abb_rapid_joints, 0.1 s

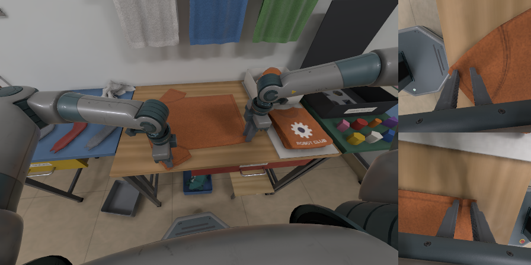R joints 108 55 -124 128 -94 69 -16, 470 -295 14, 1 0 -100, -100 6 -1, 25. L joints 84 25 -94 132 81 -88 14, 402 61 15, 0 -1 -100, 100 -6 0, 24. Torso joints 599. Base. Camera 128 -14 537, 61 -10 -79, -17 -99 0
T_ROB_R: MoveAbsJ [108.2,55.5,-124.4,128.0,-94.4,68.5,-16.0], vmax, fine, tool0;
T_ROB_R: g_MoveTo 25.4;
T_ROB_L: MoveAbsJ [83.7,25.4,-94.5,132.4,80.7,-88.3,13.9], vmax, fine, tool0;
T_ROB_L: g_MoveTo 23.6;
Set_torso [598.9];
Set_base [0.0,0.0,0.0];

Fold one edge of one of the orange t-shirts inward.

T_ROB_R: MoveAbsJ [107.8,55.3,-124.4,127.3,-94.3,68.3,-16.4], vmax, fine, tool0;
T_ROB_R: g_MoveTo 23.4;
T_ROB_L: MoveAbsJ [83.6,25.5,-94.6,131.8,80.3,-88.1,13.3], vmax, fine, tool0;
T_ROB_L: g_MoveTo 20.7;
